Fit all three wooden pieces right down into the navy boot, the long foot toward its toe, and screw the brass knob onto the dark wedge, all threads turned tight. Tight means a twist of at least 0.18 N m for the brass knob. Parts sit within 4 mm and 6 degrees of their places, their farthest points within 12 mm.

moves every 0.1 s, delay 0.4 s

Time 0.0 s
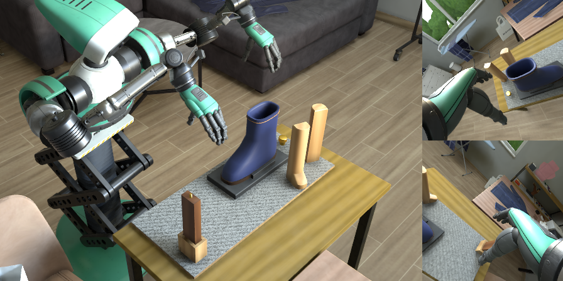C539 R494717530500600499581500441096t515488623i521606624m504606625r487607622l472604602e407700502 L537724630500600500419500559096t515512623i521394624m504394625r488393622l472396602e489730702

hold
Lm500502500
Li498500500m500519499r500511501l500502501
Li496500500m500544485r500542494l502524507
Li495500500m501555462r502563467l506554496
Lm502540457r503550448l507561468
Li498500500m502517469l505538455
Lm501504488l501510466
Lm500501494l500499484
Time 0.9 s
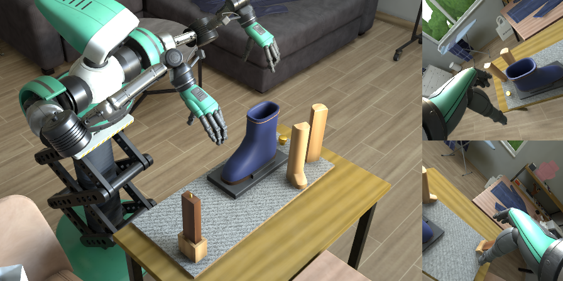C539 R494717530500600499581500441096t515488623i521606624m504606625r487607622l472604602e407700502 L537724630500600500419500559085t515512623i518395624m504428617r487424620l473411608e489730702

Li500501500m500500495r500500495l500499494
L502500497500498500500t500494501i500506501
L506502492500495500500t500489501i500509501
L512505484500490500500t500492501i500509501
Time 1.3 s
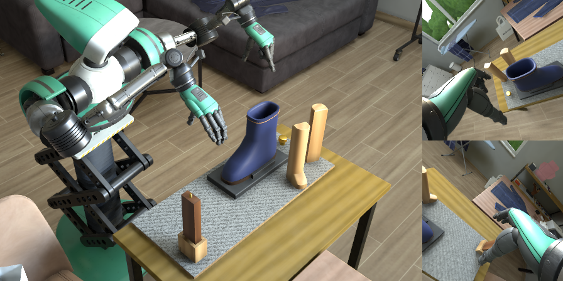C539 R494717530500600499581500441096t515488623i521606624m504606625r487607622l472604602e407700502 L537724630500600500419500559071t515512623i515395624m506456579r490460571l478462564e489730702

L517508474500485500500t500494500
L521509467500483500500t500494501i500507501l500500499
L522510465500482500500t500485501i500515501m500500498r500500498l501500497
R499499500 L521511465500481500500t500499500i499500500m500500501r500499500l501500500e519502461
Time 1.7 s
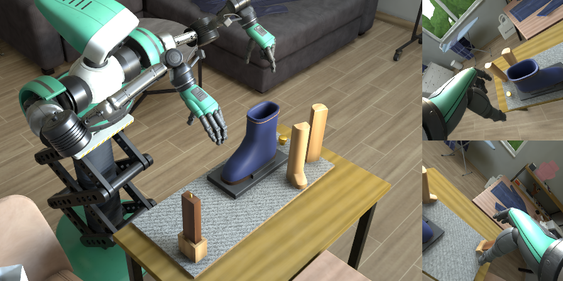C539 R494717530500600499581500441096t515488623i521606624m504606625r487607622l472604602e407700502 L539724627500600500416500555059t515504624i515403625m506456574r490460566l479461560e490729701

L521511466500480499500m500500501l500500501e515496465
L521511467500480499500i500492499l500500501e514496462
L522513467500481499500e512499460
L522514466500481499500
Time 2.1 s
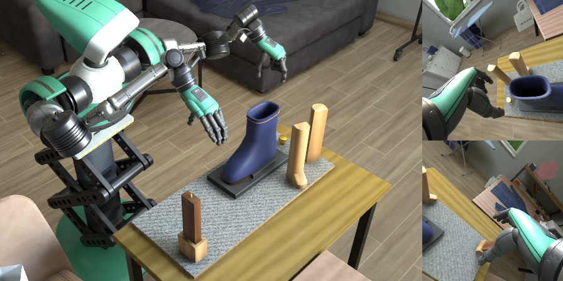C539 R494717530499600499581500441096t515488623i521606624m504606625r487607622l472604602e407700502 L548728613499600500405499532042t515493625i515415626m506456573r490460565l479461558e501735684

L522514466500480499500
L521515467500480500500
L521516468500481500500
L520517471500482499500
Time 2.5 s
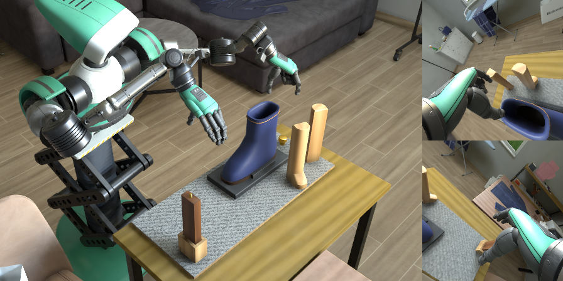C539 R494717530499600499581500441096t515488623i521606624m504606625r487607622l472604602e407701502 L557732599500600500400500504052t515499625i515407625m506456574r490459566l479461560e507734668

L517517476500484499500
L512515483500488499500
L506512491500492499500
L502507496499496500500
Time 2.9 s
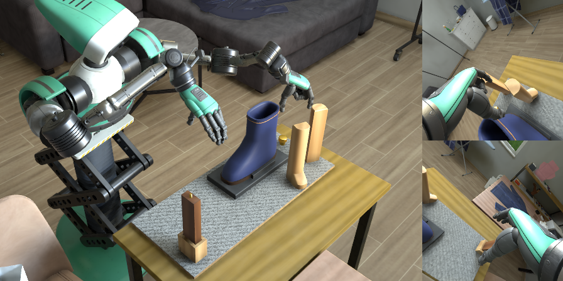C539 R494717530500600499581500441096t515488623i521606624m504606625r487607622l472604602e407700502 L566738585499600500403499476052t515499625i515407625m506456574r490459566l479461560e509733648

hold
L500501500
hold
Li500501500
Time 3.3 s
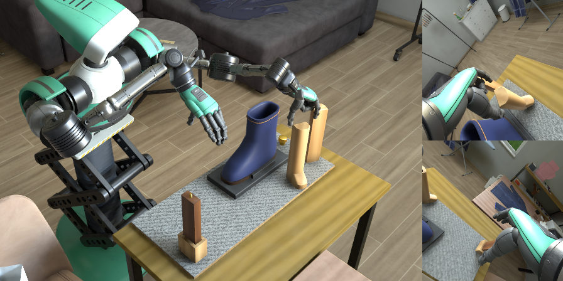C539 R494717530500600499581500441096t515488623i521606624m504606625r487607622l472604602e407700502 L570744578500600501408500460052t515499625i515407625m506456574r490459566l479461560e508732636

L499501500t500495500i500505500
L498503499i500505500
L498508497i500505500
L497512497t500496500i500505500
L498514498t500496500i500505500
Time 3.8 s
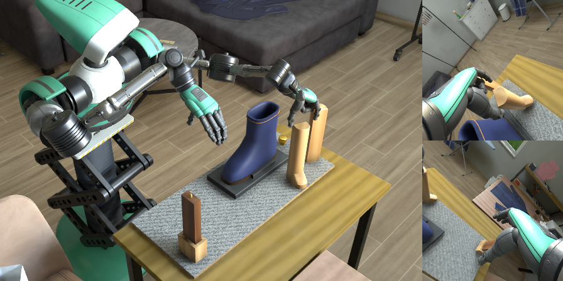C539 R494717530500600499581500441096t515488623i521606624m504606625r487607622l472604602e407700502 L570745578500600500408500460052t515499625i515407625m506456574r490459566l479461560e508732636

L499513499t500496500i500505500
L499509500t500496500i500505500
Li500505500
Lt500496500i500505500
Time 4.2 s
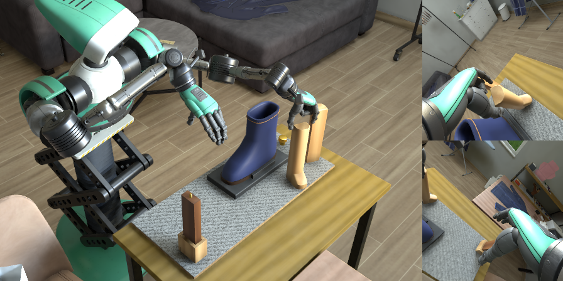C539 R494717530500600499581500441096t515488623i521606624m504606625r487607622l472604602e407700502 L570748577500600500408500460044t515494625i515414625m506456574r490459566l479461560e508734636

L500499500i500505500
Lt500496500i500505500
Lt499500500i500501500
Lt501482498i502517497m500500498r500500498l500500499
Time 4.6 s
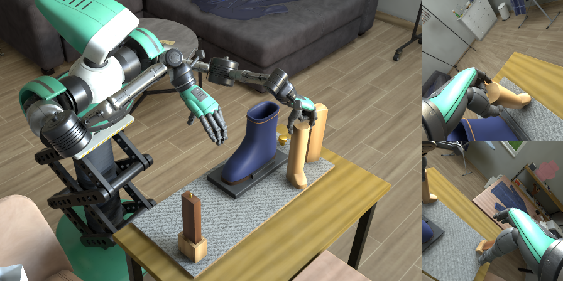C539 R494717530499600499581500441096t515488623i521606624m504606625r487607622l472604602e407700502 L569752577500600500408500460036t515489624i515420625m506456574r490459566l479461560e508736637

Lt503465492i504533490m500500497r500500497l500500497
Lt505455485i506542483m500500497l501500497
Lt504457485m500500497r500500497
Lt504455483i506544481m500500497r500500497l501499497
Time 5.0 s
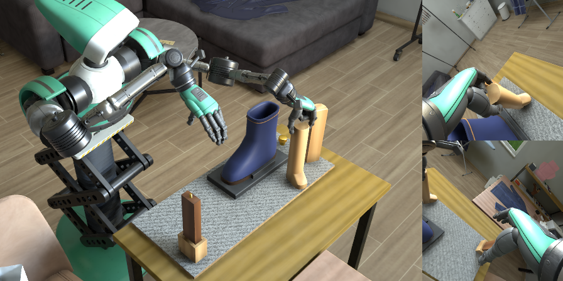C539 R494717530500600499581500441096t515488623i521606624m504606625r487607622l472604602e407700502 L569752577500600500408500460033t515487625i515423625m506456574r490459566l479461560e508736637

Lt504456484i508545481m500500497
Lm500500497r500500497l500500498
Lm500500497l500500498
Lm500500497r499500497l500500498
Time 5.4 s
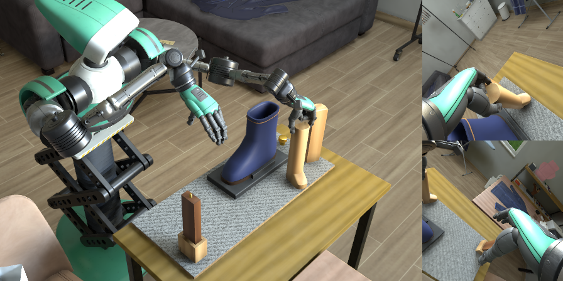C539 R494717530499600499581500441096t515488623i521606624m504606625r487607622l472604602e407700502 L569752577500600500408500460028t515484624i514424625m506456570r490460562l479461556e508736637

hold
Lm500500497r500499498l500499499
hold
hold
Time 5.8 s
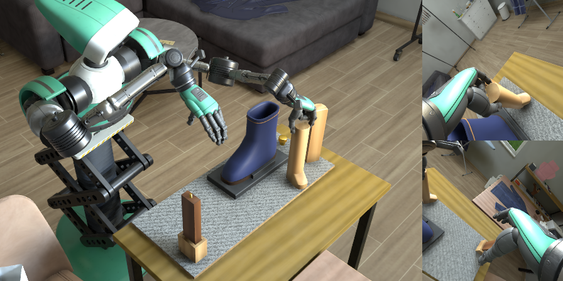C539 R494717530500600499581500441096t515488623i521606624m504606625r487607622l472604602e407700502 L569752577500600500408500460028t515483624i514423625m506456566r491460559l479460553e508736637

L500492500m500499499r499499499l500499499
L500483500500501499500e501489500
L499470500500505499500
L499459500500510500500r500498499
L499452501500515500500
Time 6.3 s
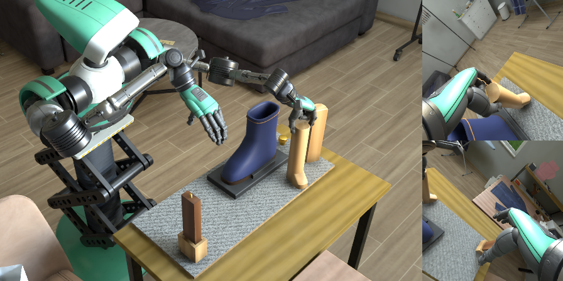C539 R494717530499600499581500441096t515488623i521606624m504606625r487607622l472604602e407700502 L569752577500600500408500460028t515483624i514423625m506456563r490459557l479459552e508736637

L498450501500518500500
L497451502500519500500
L496451503499519500500
L495451505499519500500
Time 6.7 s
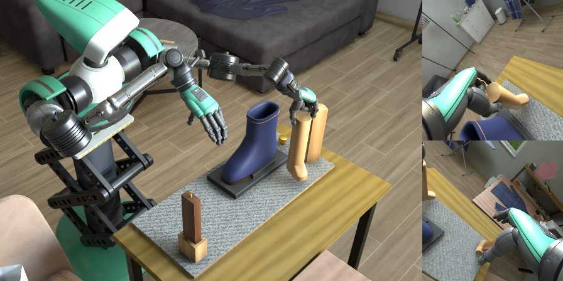C539 R494717530499600499581500441096t515488623i521606624m504606625r487607622l472604602e407700502 L570741577500600500406500467028t515483624i514423625m506455562r490458556l478458551e508730636

L494451506500519499500e498474505
L492452507500519499500
L490453509499518500500
L486454512499519500500t503458484
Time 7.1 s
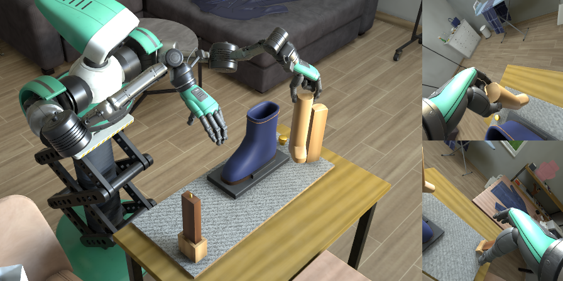C539 R494717530499600499581500441096t515488623i521606624m504606625r487607622l472604602e407700502 L568721577500600500400500494028t515483624i514423625m506455562r490457556l478458551e508721637

L483457516500519500500
L478463520500519500500
L473470523499518500500
L470481528499518500500e502498530
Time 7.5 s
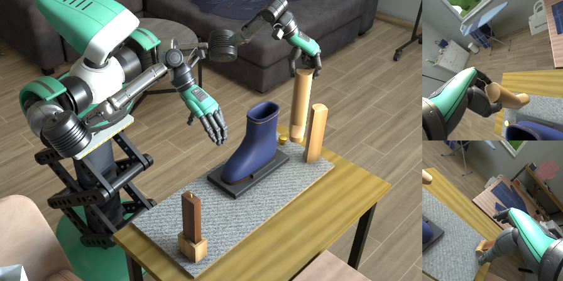C539 R494717530499600499581500441096t515488623i521606624m504606625r487607622l472604602e407701502 L565701580500600500402500522028t515483624i514423625m506455562r490457556l478458551e507710639

L468492530500518500500e502502542
L471504526500516501500e501506543
L478511519500513501500e500508536
L487512511500509501500e499509526
